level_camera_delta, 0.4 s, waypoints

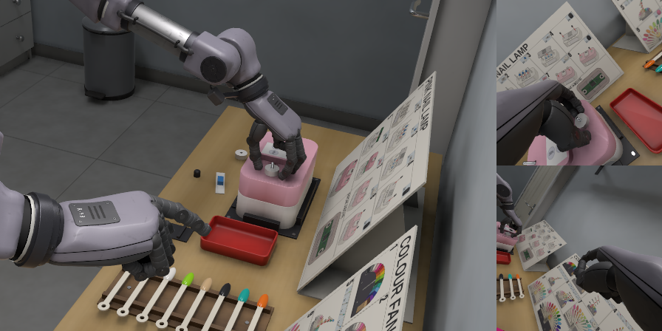R -51 467 530, 44 88 21, 79 -48 38, 0, tips 32 78 95, 26 110 122, 5 41 64, -11 37 59, -27 36 54. L 105 645 1029, 0 100 1, -93 0 38, 34, tips 15 -23 124, 23 -71 125, 5 -72 125, -11 -40 66, -27 -38 59. Base. Camera 759, 5 53 85, 100 -10 0

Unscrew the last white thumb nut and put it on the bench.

R500500500t500501500i500500500m500500500r500500500l500500500 L499501501499594501501t500500500i500500500m500500500r500500500l500500500 B500500500
